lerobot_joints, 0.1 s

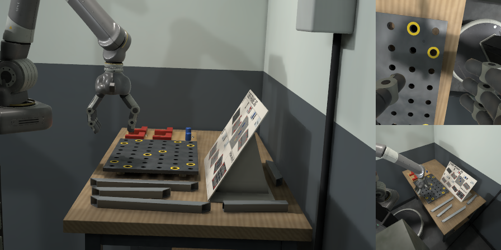R joints 49 6 -11 127 -15 56 139, 250 -338 135, -2 1 -100, -82 57 3, 86, tips 0 -62 176, 30 47 178, 0 47 178, -30 47 178. Torso joints 719. Base. Camera -561 -1752 483, 61 77 -21, 79 -62 4
{"j1.pos": 49.1, "j2.pos": 6.1, "j3.pos": -11.3, "j4.pos": 127.2, "j5.pos": -14.6, "j6.pos": 56.1, "j7.pos": 139.3, "grip.pos": 56, "thumb_x.pos": 0.0, "thumb_y.pos": -61.8, "thumb_z.pos": 175.7, "index_x.pos": 30.3, "index_y.pos": 47.0, "index_z.pos": 178.0, "middle_x.pos": 0.0, "middle_y.pos": 47.0, "middle_z.pos": 178.0, "ring_x.pos": -30.3, "ring_y.pos": 47.0, "ring_z.pos": 178.0, "t1.pos": 718.9, "forward.pos": 0.0, "left.pos": 0.0, "turn_left.pos": 0.0}

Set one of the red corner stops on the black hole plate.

{"j1.pos": 44.9, "j2.pos": 7.0, "j3.pos": -7.5, "j4.pos": 126.9, "j5.pos": -14.4, "j6.pos": 55.0, "j7.pos": 134.8, "grip.pos": 43, "thumb_x.pos": 0.0, "thumb_y.pos": -50.8, "thumb_z.pos": 175.7, "index_x.pos": 30.3, "index_y.pos": 35.0, "index_z.pos": 178.0, "middle_x.pos": 0.0, "middle_y.pos": 35.0, "middle_z.pos": 178.0, "ring_x.pos": -30.3, "ring_y.pos": 35.0, "ring_z.pos": 178.0, "t1.pos": 718.9, "forward.pos": -0.2, "left.pos": 0.0, "turn_left.pos": 0.0}
